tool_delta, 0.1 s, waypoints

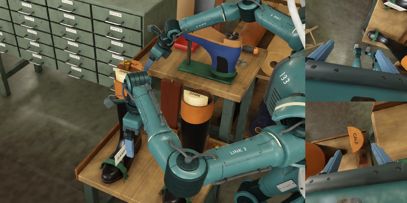R 1 928 1438, -40 89 22, 46 -1 89, 78. L -35 825 857, 0 100 0, 40 0 92, 110. Base. Camera 1801, 0 62 78, 100 -1 0

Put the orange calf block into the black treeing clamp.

R505502512500501500500 L500500500 B500500500
